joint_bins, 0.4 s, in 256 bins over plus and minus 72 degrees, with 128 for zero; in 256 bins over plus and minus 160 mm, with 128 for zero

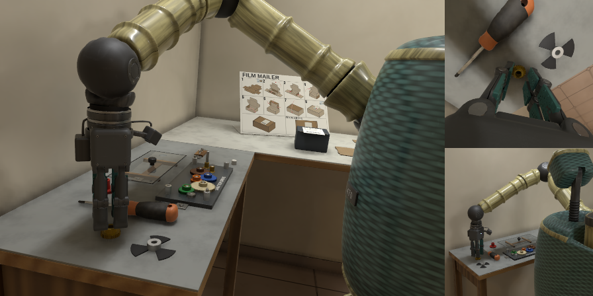R joints 123 14 62 109 -62 -65 53, 614 113 41, 0 -1 -100, -46 89 -1, 30. Torso joints 450. Base. Camera 405 589 293, 7 -97 -25, -99 -9 9

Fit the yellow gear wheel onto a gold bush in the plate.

127 128 127 129 126 130 129 68 129 128 128 128
